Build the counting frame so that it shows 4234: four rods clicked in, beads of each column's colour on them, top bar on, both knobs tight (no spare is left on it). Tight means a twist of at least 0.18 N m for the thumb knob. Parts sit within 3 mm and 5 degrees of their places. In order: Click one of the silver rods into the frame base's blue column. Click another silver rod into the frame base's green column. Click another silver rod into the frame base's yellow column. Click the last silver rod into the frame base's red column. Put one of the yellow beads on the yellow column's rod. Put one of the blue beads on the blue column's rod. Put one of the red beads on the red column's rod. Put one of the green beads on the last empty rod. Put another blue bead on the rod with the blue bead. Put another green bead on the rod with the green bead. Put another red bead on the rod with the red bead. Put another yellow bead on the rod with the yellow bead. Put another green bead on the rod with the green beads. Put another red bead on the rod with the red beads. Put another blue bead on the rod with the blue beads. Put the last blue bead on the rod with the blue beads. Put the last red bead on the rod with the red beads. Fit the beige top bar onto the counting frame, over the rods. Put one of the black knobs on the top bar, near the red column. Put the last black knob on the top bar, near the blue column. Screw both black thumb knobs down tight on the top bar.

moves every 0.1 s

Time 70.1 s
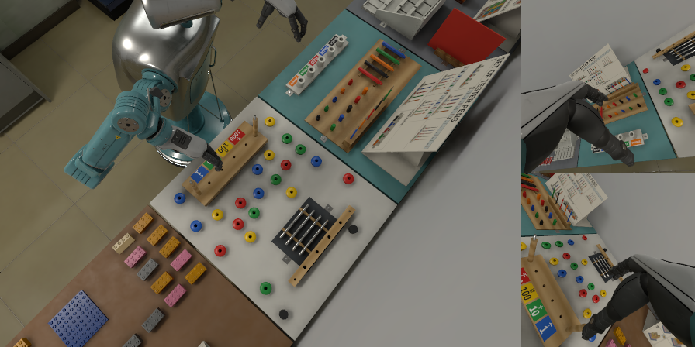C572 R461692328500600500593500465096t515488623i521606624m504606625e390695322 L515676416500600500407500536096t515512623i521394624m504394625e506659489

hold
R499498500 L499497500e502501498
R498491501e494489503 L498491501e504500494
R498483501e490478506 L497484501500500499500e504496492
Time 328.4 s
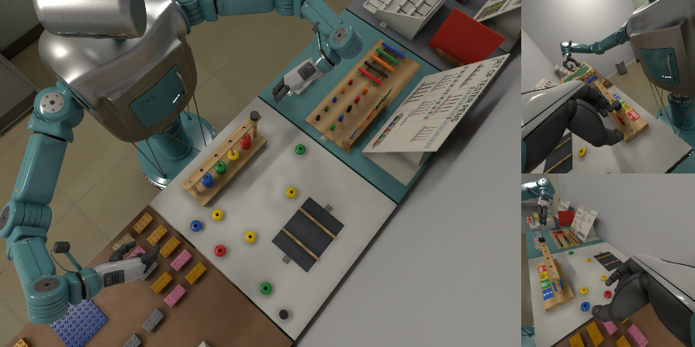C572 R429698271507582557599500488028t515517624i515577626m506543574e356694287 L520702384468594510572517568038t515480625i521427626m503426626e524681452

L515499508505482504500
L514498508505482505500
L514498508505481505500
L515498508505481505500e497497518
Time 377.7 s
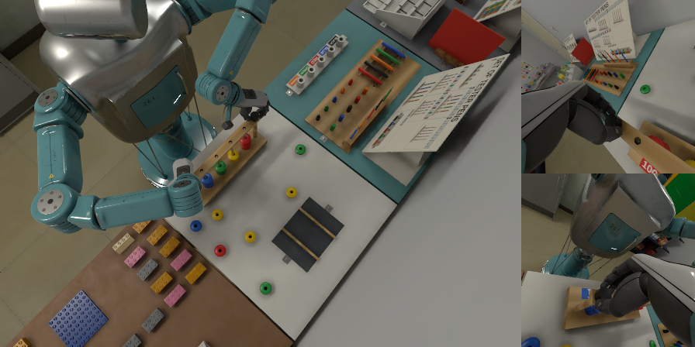C572 R450717319499600499484500599021t515528625i521563626m504564625e391673290 L498717371500600500405500469022t515474624i521437626m504437625e503642422

R501500500500552499500t502510498 L500500500500555501500i500505499
R501500500500554499500e451495493 L500500500500557501500t500494499e520506548
R501500500500555500500i499492498m500498499 L500500500500557500500t500493498m500502499
R501500499500554500500 L500500500500556500500t500492498i499506498
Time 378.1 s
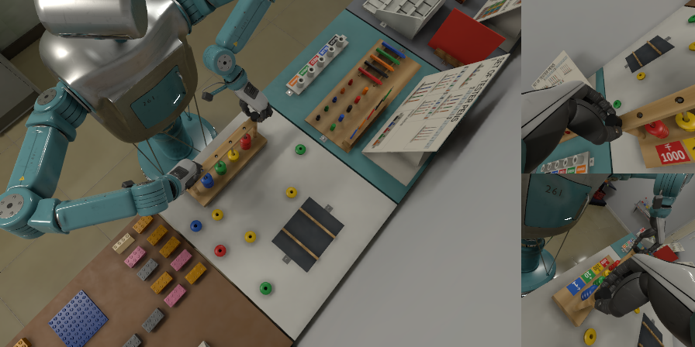C572 R450717319499600499559501581021t515528625i521563626m504564625e372671287 L498717371501600501413500550021t516473624i521437626m504437625e510644441

R501500499500552499500e464485504 L500501500500555501500t499492498i499507498m501503499e519528554
R501500499500549499500e472477508 L500501501500551501500
R501500499500546499500 L500500501500548501500
R501500499500544499500 L501501501500546501500
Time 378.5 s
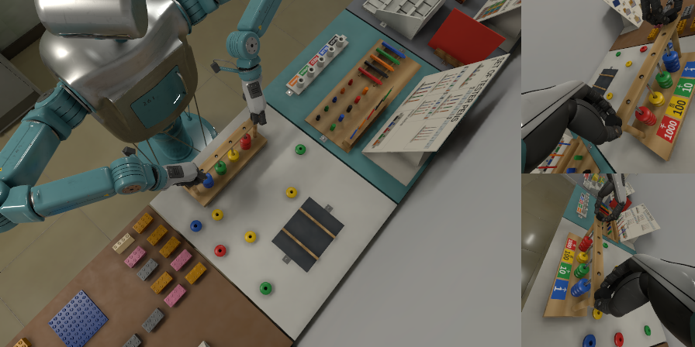C572 R451717319500600499597501524021t516528625i521563626m504564625e360664289 L498717371501600501470500595021t516473624i521437626m504437625e517655460

R501500499500542500500 L501501501500544501500
R501501499500541500500 L501500500500542501500
R501501499500541500500e518491502 L501501500500542501500
R500500499500542500500 L501501501500543501500
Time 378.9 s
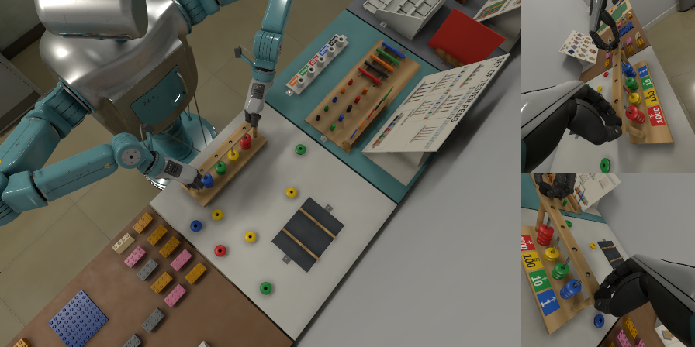C572 R451717319499600499596500472021t515528625i521563626m504564625e363657292 L497717371501600500524500597021t516473624i521437626m505437625e520665464

R500500499500544500500 L502501500501545501500
R501501499500549500500 L502500500501550501500
R500501499500553500500e550475520 L501501501501555501500e507513459
R500501499499554500500 L501501501501558501500
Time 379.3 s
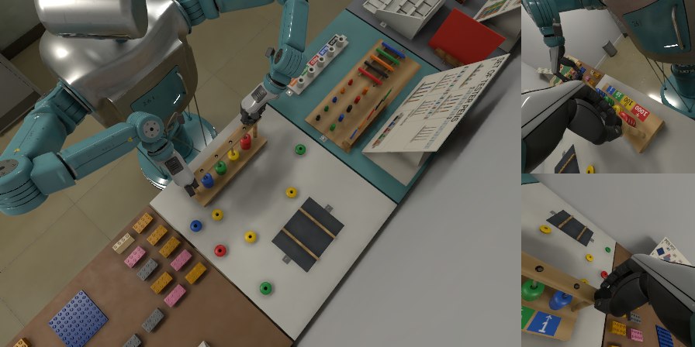C572 R451717319500600500547500412021t515528625i521563626m504564625e380649297 L497717372501600499588499547021t516473624i521437626m505437625e523672453

R500501499499555500500e549481527 L501501500501558501500t498493499i500508498e499506447
R500501499500555500500e543485528 L501501500502558501500
R499500499500555500500 L501500500502555500500
R499501499499555500500e533498521 L501500500501546500500
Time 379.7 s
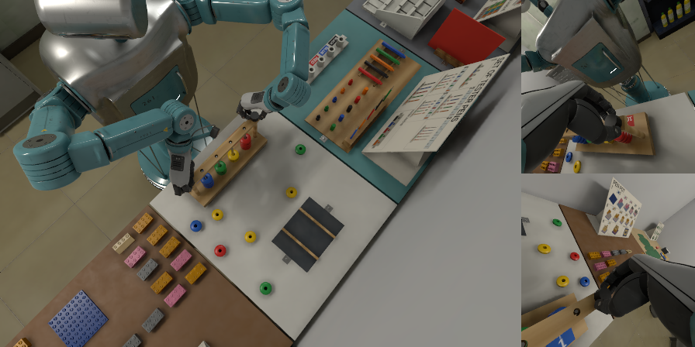C572 R451717318500600500479500402021t515528625i521563626m504564625e399643308 L498717372500600499597500477021t514473624i522437626m505437625e521674432

R499501500499552500500e527500518 L501500499501535500500
R499500500500543500500 L500500500501519500500
R500500500500532500500
R500500500500517500500
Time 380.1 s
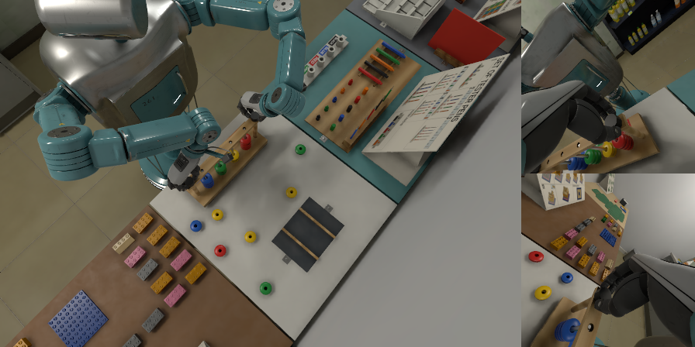C572 R451717318500600500424500435021t515527625i521563626m504563625e407644313 L498717372500600499585500447021t514473625i522438626m505437625e519674425

R500500500500506500500 L500500499501500500500
hold
hold
R500500500500499500500t501508498i500494498m500499500 L500500500500499500500t500495499i499505499m500502500
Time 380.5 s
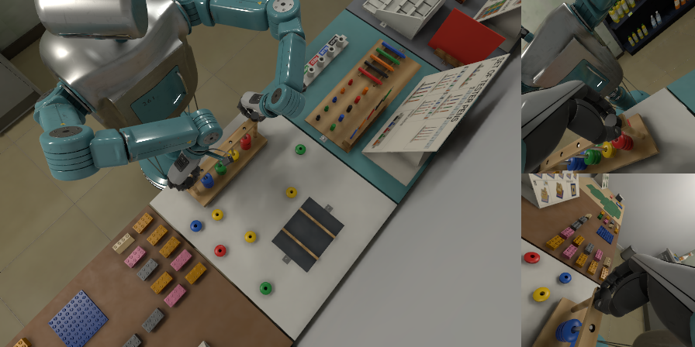C572 R451717318500600500421500439021t515527625i521563626m504563625e408645313 L498717372500600500585500447021t514473625i522438626m505437625e519674424

R500500500500497500500t500502500i500498500m500499500 L500500500500498500500t500499500i500502500m500501500
R500500500500495500500t500499500i500501500m500501500 L500500500500495500500t500501500i500499500m500499500
R500500500500490500500t500498500i500501500m500502500 L500501499500490500500t500501500i500499500m500499500
R500501500500479500500t500498500i500502500m500503500 L500501499500479500500t500502500i500498500m500498500e505499517
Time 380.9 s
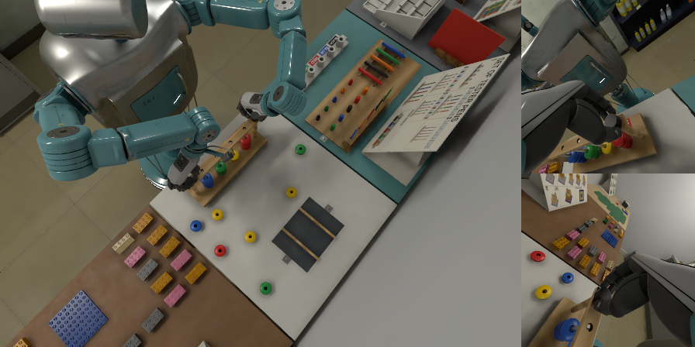C572 R451717318500600500429500430024t515525625i522564626m504565625e407644312 L498717372500600500590500457024t514474625i522436626m504435625e520674426

R500501500501467500500t500498500i500503500m500503500e486493496 L499500500500467500500t500503500i500497500m500497500
R500500500501456500500t500495500i500507500m500505500 L499499500500456500500t500505500i500493499m500495500
R500498500500448500500t500496499i499506499 L499499500500448500500t501502500e507496546
R500500500500445500500t500499499 L500500500500444500500i499496499m500497500
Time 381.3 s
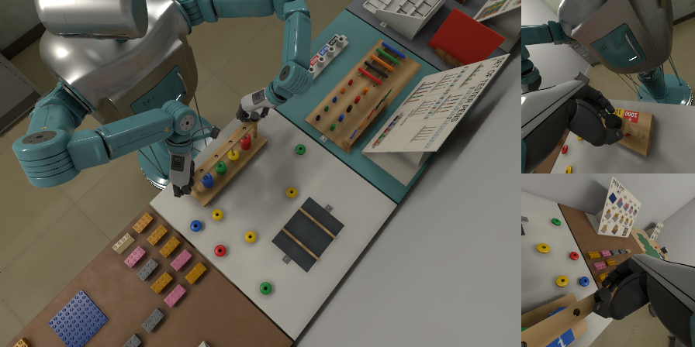C572 R451717318500600500488500401034t515521625i521571626m504570625e399642309 L498717372501600501597499523033t514478625i522429626m504431625e523673441

R501500501500444500500i500501499 L500500500499444500500t501499500e501494550
R500500501500444500500t500502500e453511475 L500500499499444500500i499501500
R500499500500445500500i500499500 L500500499499445501500i500501500
R499499500501450500500e451519478 L499498500499449501500e490480531
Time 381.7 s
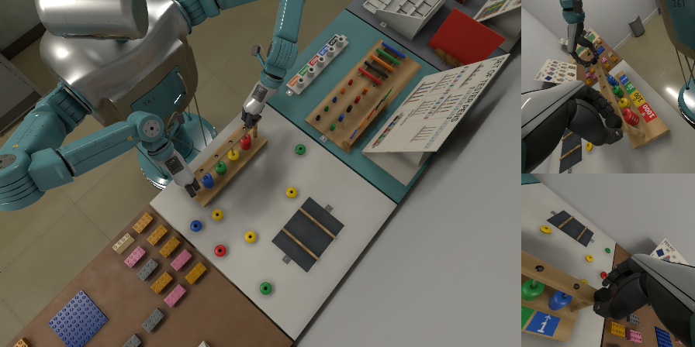C572 R451717319499600499564500423033t515523624i521571625m504570625e380646299 L498717371500600501551499586033t515477625i521430625m504430625e522669460

R500501500501454500500 L500500500499454500500
R501501500501456500500 L501500499499456500500
R500501500501457500500e467524489 L500500500500457500500e491475501
R499500499501458499500 L499499500500457500500e495482493
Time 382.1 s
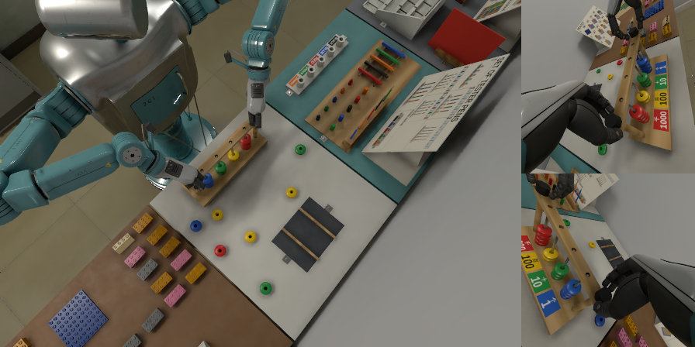C572 R451717319499600500597501477032t515523624i521570625m504570625e364656292 L498717371500600501490499599033t515477625i521430625m504430625e518659465

R499500499500457499500 L500499500500456500500e501494483
R501500499500457500500 L501500499499456500500
R501500499500456500500 L501500499499456500500
R499500500500455500500 L500500499500455500500
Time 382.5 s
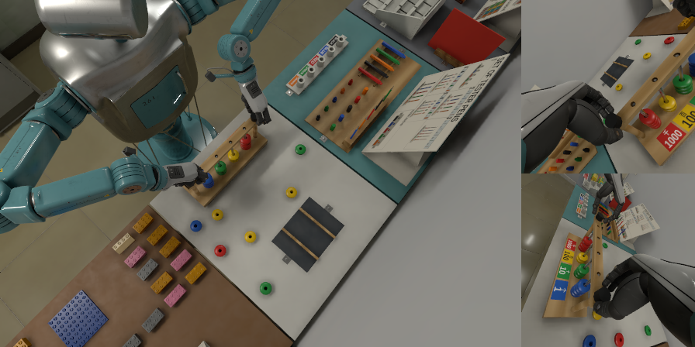C572 R451717319500600500592501539032t515523624i521570625m504570625e360664289 L498717371500600500432500573033t515477625i521430625m504430625e517655455

R499500500500453500500 L500500499500453500500e487477454
R500501500500450500500 L501500500500450500500
R500501500500446500500 L501500501500446500500e479482448
R500500500500444500500 L500500500501444500500
